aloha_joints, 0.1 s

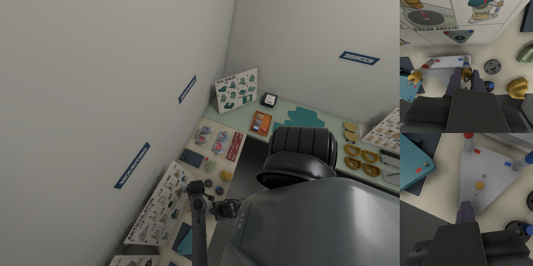R joints -30 22 -53 91 22 -30 2, 108 -62 42, 34 23 -91, 57 -82 0, 0. L joints 2 -5 -61 75 4 -80 44, 234 -120 112, 0 -1 -100, -23 -97 1, 24. Torso joints 743. Base. Camera 188 -59 1018, 21 -43 -88, -90 -43 0
[0.027, -0.088, -1.073, 1.315, 0.072, -1.399, 0.770, 0.25, -0.528, 0.379, -0.925, 1.593, 0.392, -0.530, 0.038, 0.00, 0.743, 0.000, 0.000, 0.000]

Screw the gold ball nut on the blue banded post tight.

[0.027, -0.087, -1.073, 1.316, 0.071, -1.400, 0.769, 0.00, -0.525, 0.376, -0.924, 1.582, 0.386, -0.527, 0.041, 0.00, 0.743, 0.000, 0.000, 0.000]
